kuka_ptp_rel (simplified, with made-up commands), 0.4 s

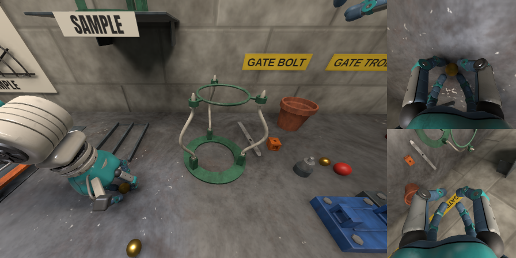R joints 57 77 -37 121 87 -66 42, 473 -241 367, 48 43 -76, 80 15 59, 29, tips 0 -22 123, 21 0 123, 0 21 123, -21 0 123. L joints 45 55 -82 123 -138 64 -94, 323 190 20, 18 -17 -97, -98 -3 -17, 34, tips 0 24 123, 24 0 123, 0 -23 123, -24 0 123. Torso joints 582. Base. Head 3 37. Camera 163 4 330, 80 4 -60, 5 -100 0

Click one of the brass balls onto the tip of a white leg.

R: GRIP(29.2)
L: PTP_REL {A1 -0.01, A2 -0.02, A3 -0.02, A4 -0.17, A5 0.01, A6 -0.13, A7 -0.10}
L: GRIP(25.9)
L: SET_thumb({thumb_x 0.0, thumb_y -4.9, thumb_z 0.0})
L: SET_index({index_x -5.3, index_y 0.0, index_z -0.1})
L: SET_middle({middle_x 0.0, middle_y 3.9, middle_z 0.0})
L: SET_ring({ring_x 3.9, ring_y 0.0, ring_z -0.1})
